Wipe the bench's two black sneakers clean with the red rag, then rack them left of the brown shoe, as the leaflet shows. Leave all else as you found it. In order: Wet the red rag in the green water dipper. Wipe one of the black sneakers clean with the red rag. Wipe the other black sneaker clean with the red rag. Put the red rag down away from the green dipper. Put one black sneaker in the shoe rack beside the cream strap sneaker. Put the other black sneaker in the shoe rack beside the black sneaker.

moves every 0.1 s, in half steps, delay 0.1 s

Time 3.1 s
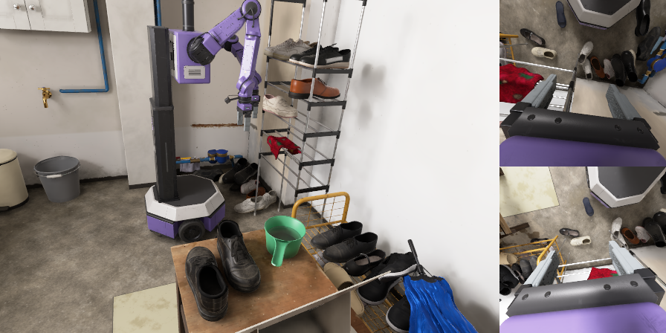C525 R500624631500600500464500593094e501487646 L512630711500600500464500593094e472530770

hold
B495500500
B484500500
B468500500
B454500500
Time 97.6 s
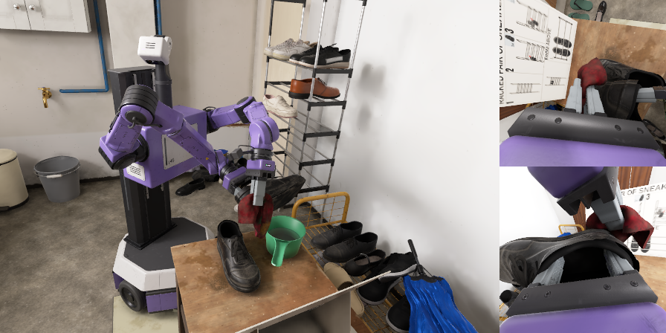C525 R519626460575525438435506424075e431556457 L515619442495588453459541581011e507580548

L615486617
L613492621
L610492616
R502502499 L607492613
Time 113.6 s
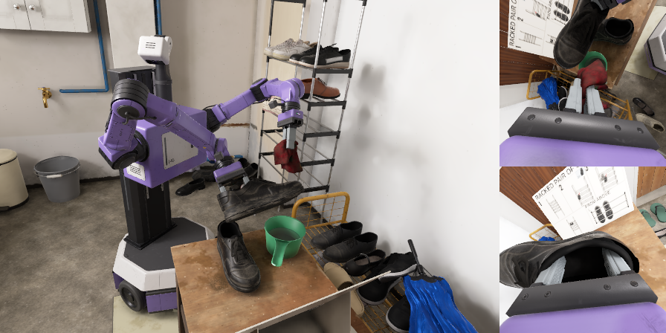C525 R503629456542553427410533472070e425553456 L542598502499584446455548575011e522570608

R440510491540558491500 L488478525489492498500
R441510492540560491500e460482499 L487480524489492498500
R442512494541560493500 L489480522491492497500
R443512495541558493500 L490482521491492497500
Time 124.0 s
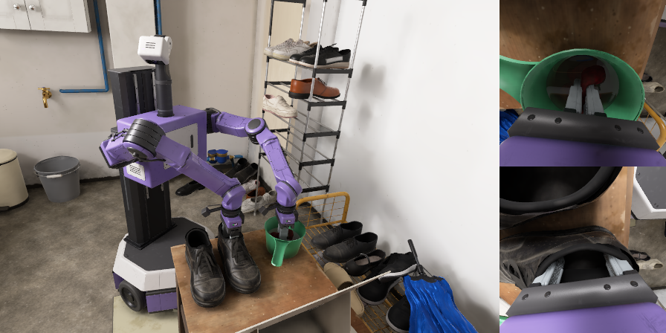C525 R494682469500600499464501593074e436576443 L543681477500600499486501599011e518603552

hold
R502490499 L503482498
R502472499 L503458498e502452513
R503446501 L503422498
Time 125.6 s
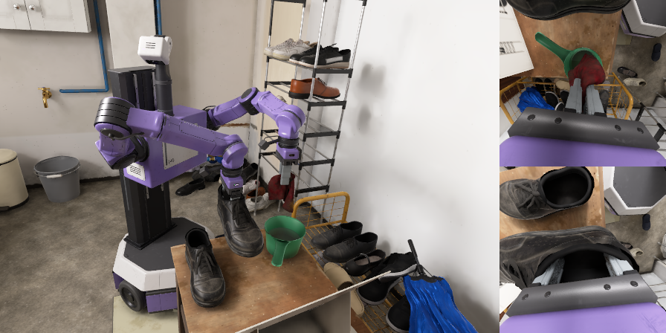C525 R493640469500600508464492593074e419562442 L536618478500600493480507598011e511573558

R494434492526500499500 L416384502475476503500e479422578
R493432493526500499500 L415384503475476503500e475432576
R494432492526498499500 L416382505475476503500e470436569
R493432493524498500500 L416382505475476503500e466442563
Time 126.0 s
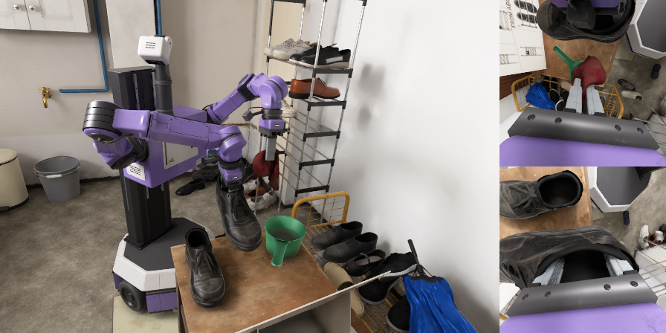C525 R492628468500597525464476590074e413563438 L521597479502598479467520592011e508561569

R494434492525500497500 L417382504474476501500e462446558
R494434492525500497500 L417384504474476501500e456450552
R493434490526500499500 L417382504474476501500
R493432490526498499500 L417382504475476503500
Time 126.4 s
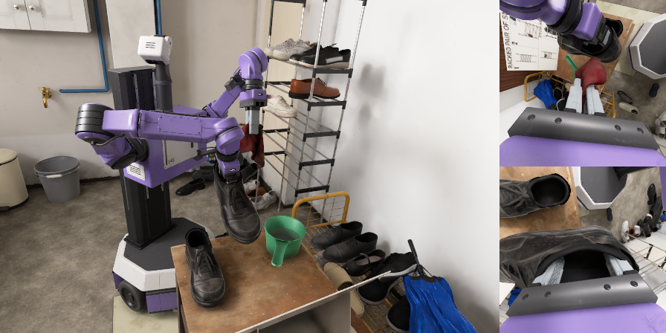C525 R490616467500591541463462585074e409565436 L506576480505593465454534582011e502552577

R494434492524498500500 L421384506475478503500
R495442493522498500500 L433402505478480500500
R497456495514500500500 L447424505483486500500
R499476496509500499500 L470458502490492500500
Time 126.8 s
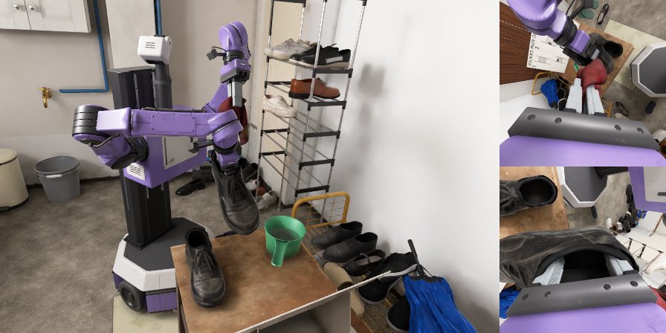C525 R489605466499584554462450578074e408565435 L493557481510588453444544570011e494546581

L489482498496496501500
hold
L503502498
hold
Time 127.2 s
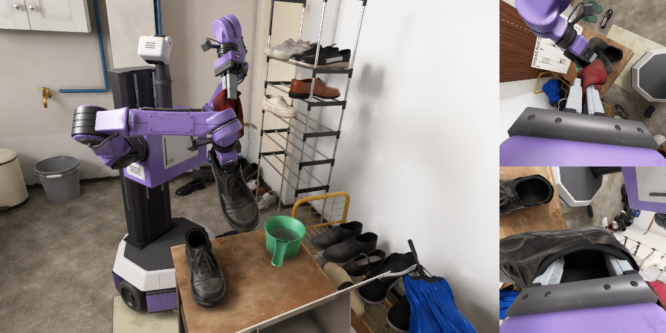C525 R488603465500582557462447576074e407565435 L490553481511587451442545568011e491544581

L503502501497498499500
hold
hold
L502500499
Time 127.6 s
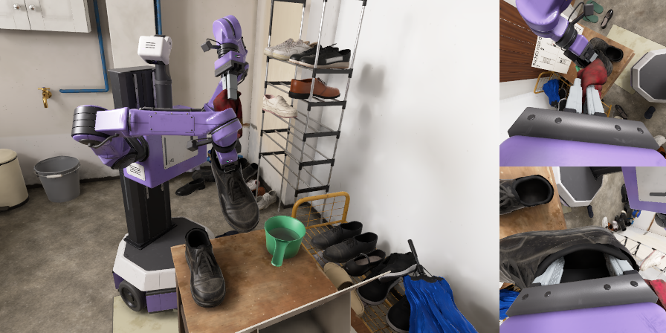C525 R488603465500582557462448576074e407565435 L490553481511586450442546567011e492544582

hold
L502508496
L503522493
L503544491
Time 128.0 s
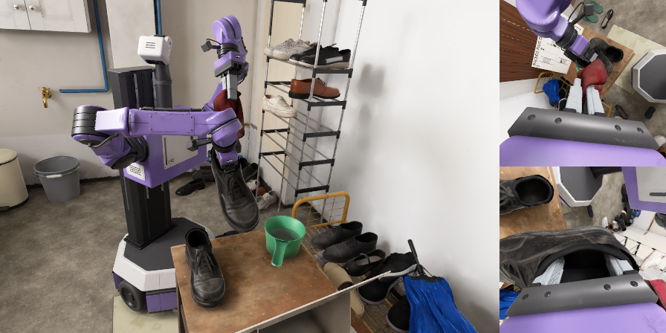C525 R488603465500582557462448576074e407565435 L490553481511586450442546567011e492544582

L505566487
L506580484
L506588481e519508516
L505588482e516508513
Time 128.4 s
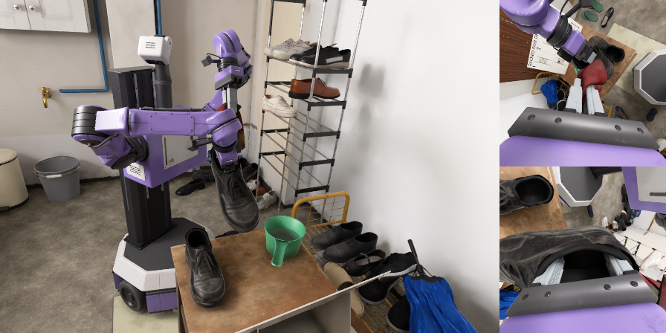C525 R488603465500582557462448576074e407565435 L491565479511586451442546567011e496546583

L505588482e515508511
L504580485e515508507
R503500501497500499500 L505566487e511504505
L491542494
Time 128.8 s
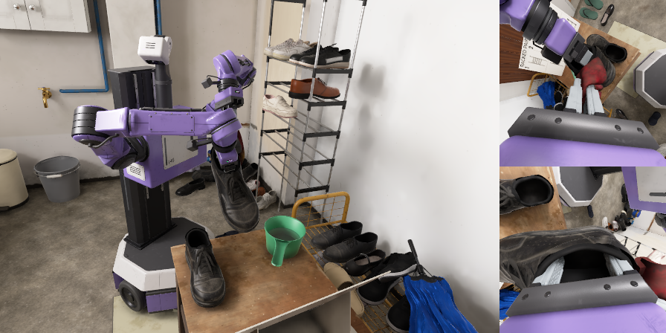C525 R488603465500583556462448576074e407566435 L491579476511586451442546567011e500548583

R503498501 L468518503
L441506502
L417508492
R503496501500502500500 L408518476
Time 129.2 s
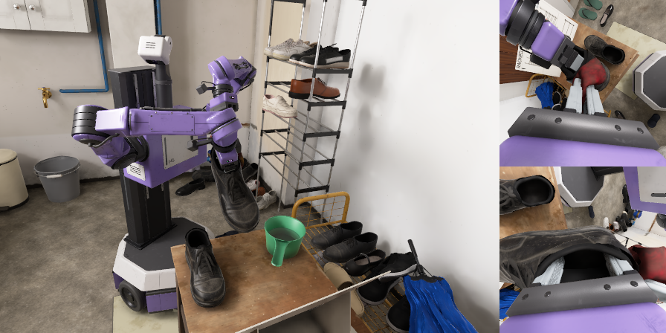C525 R488603465499583556462449577074e407565435 L485582476512586450442547567011e500548583

R504498499 L414528464
L448524475
L501512504
L549498532
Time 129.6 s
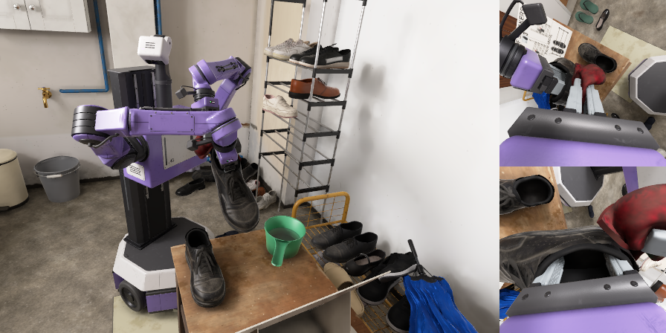C525 R488603465500583556462448577074e407565435 L473586472512586451442546567011e494547577

L582488541
L589492526e524504545
L584500505e515506526
R501500497 L550510499
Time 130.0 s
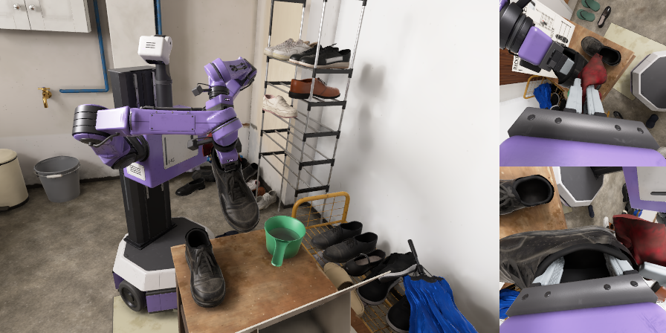C525 R489603465500583556463448577074e407565435 L485584478511586450442546567011e500548584

L504514509
L455516512
L421516499
L410520479
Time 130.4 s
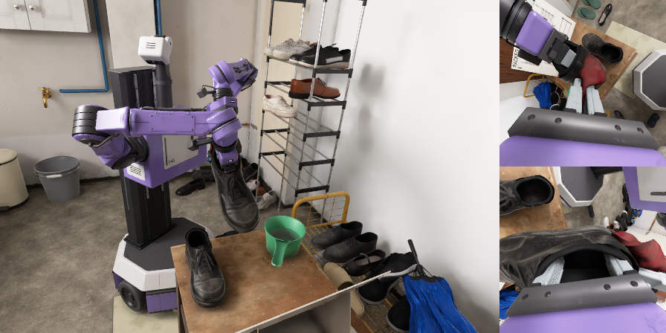C525 R488603465500583556463448577074e407565435 L485586479511586450442546567011e501549586

L417526465
L452524477
L504518509
L551504535
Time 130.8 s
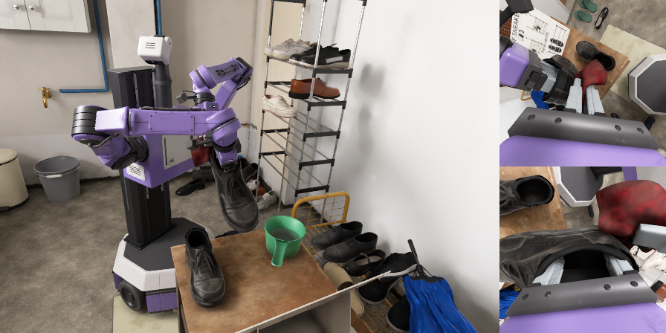C525 R488603465500583556462448577074e407565435 L472590475512586451442546567011e496547580

L583494542e529504563
L588490529e523506550
L585498510e519508531
L551508503e508504519
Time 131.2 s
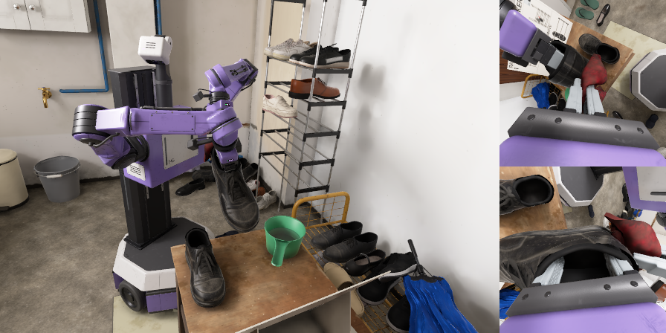C525 R489603466500583556463448577074e407565435 L485589481511586450442546567011e502549587

L503518508
L454522508
L423524495
L424528475
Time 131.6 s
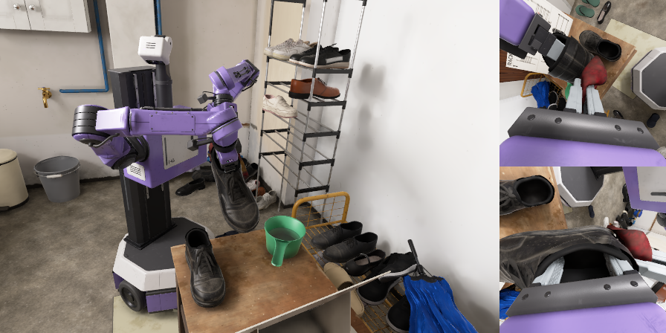C525 R488603465500583555463448577074e407565435 L485592482511586450442546567011e503550589

L441532461
L470526474
L495510513
L526498541
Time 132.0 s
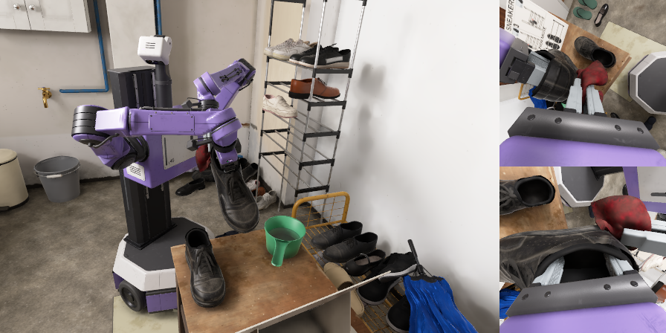C525 R488603465500583555462449577074e407565435 L475596477512586451442546567011e499548583

L559494539
L581496522
L584502505e518508529
R498506497503490493500 L548506499e504500519
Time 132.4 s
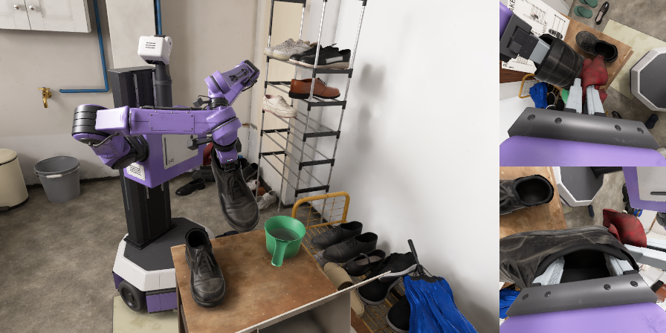C525 R489603465500583556463448577074e407565435 L485595484511586450442546567011e504550590

R487514502506474481500 L491514497497500499500e487490506
R479522505511458470500 L444524493494500499500
R475528503512450465500 L423530488493500497500
R480530502514450464500 L428534484494500499500
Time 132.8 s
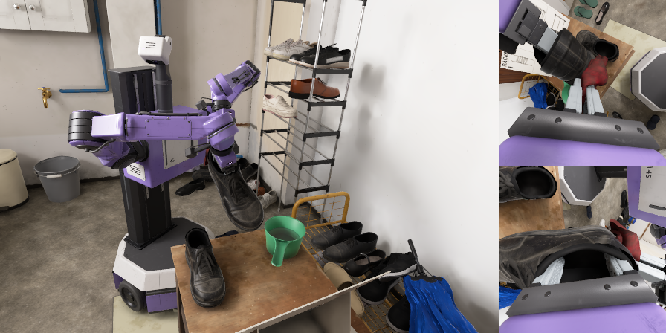C525 R486605466500581559446451568074e405568433 L483597483510585449442547567011e504551590

R484532501514452464500e469546470 L443536484494502499500
R484536499515452465500 L456540482493502500500
R488538496512452465500 L464542479493502500500
R491540494512452465500 L464544476493502500500
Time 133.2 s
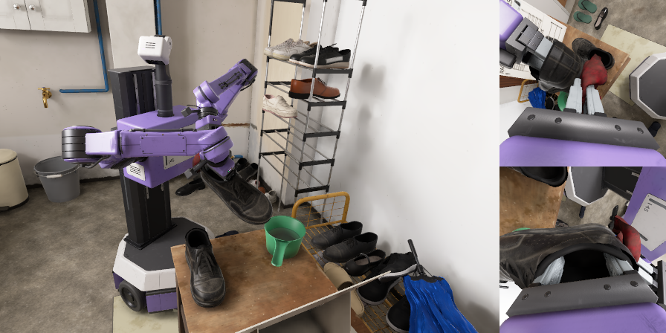C525 R483611466499575566418461543074e402576428 L473604480510584446443549566011e501549586

R494540495512452465500 L463544475
R497542492514452464500 L458548471494502499500
R500544493517452461500 L454556466494502499500
R504546492520450462500 L458566456493502500500
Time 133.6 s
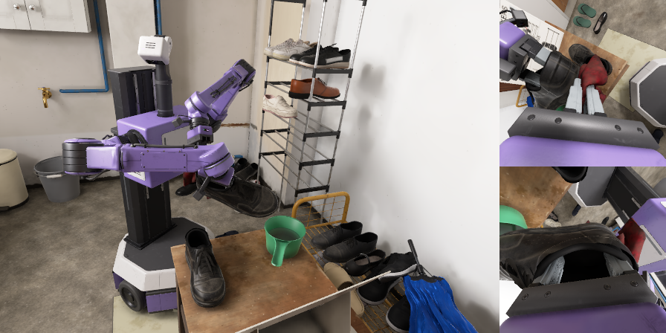C525 R482618465494571571403479513074e403583425 L466612476510582444444551565011e499549580

R507546493521448461500 L465574449493502500500e458498439
R508538494517458469500 L475564454e462500449
R505522497511476480500 L488540472
hold
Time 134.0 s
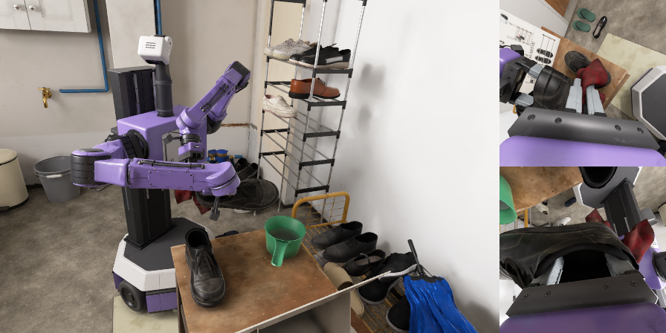C525 R482626464487564576402500482077e407589423 L460623468510581442444553564011e494550569

R503500501 L502502499497500499500
hold
R503502498
hold
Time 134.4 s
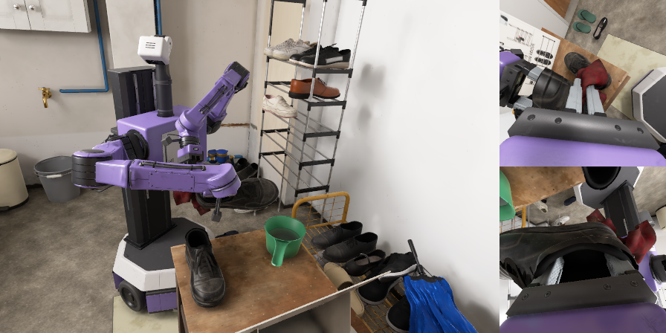C525 R482626464486564576402502481077e408590423 L459624467509580441444554564011e493550567

hold
hold
L500498500
hold
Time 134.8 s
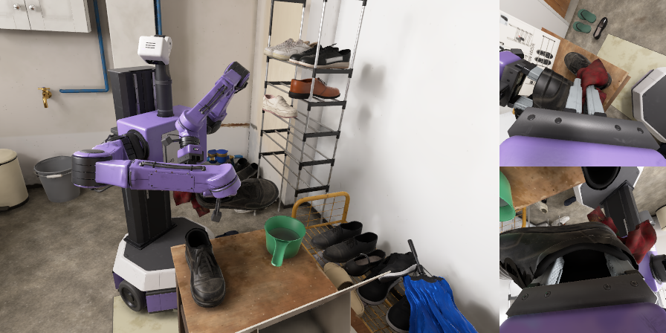C525 R482626464486564576402501481077e408590423 L459624467509580441445554564011e493550567

hold
hold
hold
hold
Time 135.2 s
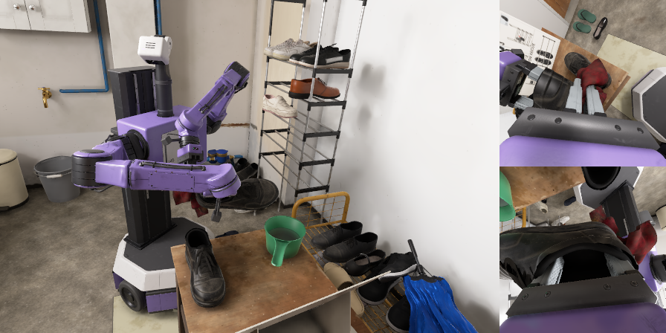C525 R482626464486564576402501481077e408590423 L459624468510580441445554564011e493550568

hold
hold
hold
R503498501504498499500 L525492519
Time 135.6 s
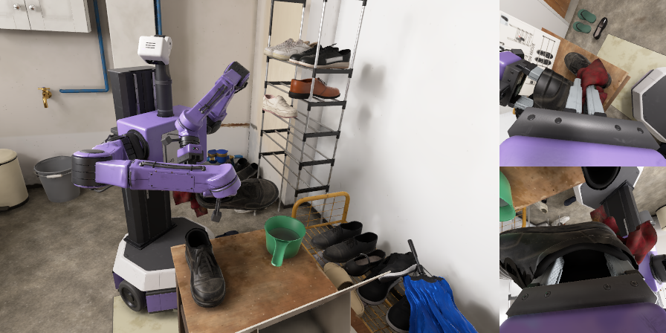C525 R482626464486564576402501481077e408590423 L459624468509580441445554564011e493550568

R501496502510494500500 L553482538
R502496503513494501500 L599480548
R502496503511496502500 L632488547
R500498500507498500500 L655496541e564522592
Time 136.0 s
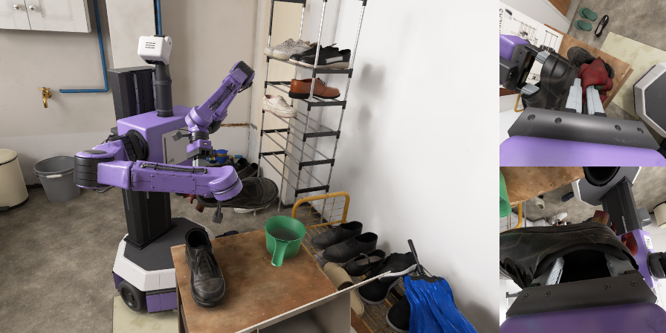C525 R482626465484560578402501479077e409591423 L469621474509580440445554564011e498550575

L662498541e558528591
R498496501504498499500 L659496540e549530588
L657494540e544536584
L655498534e537536571
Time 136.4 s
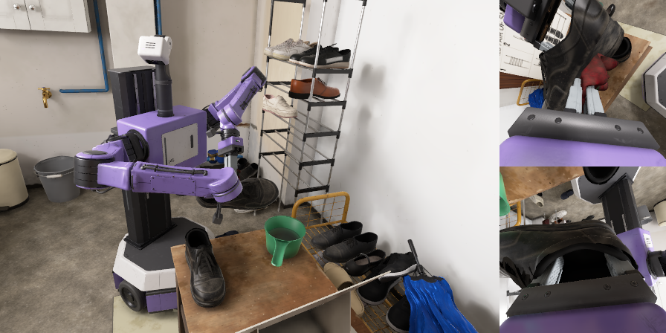C525 R482625465484559579402501479077e409591423 L496619481509580440445554564011e511556590

L651504524
L653512510
L640520498
L557512497
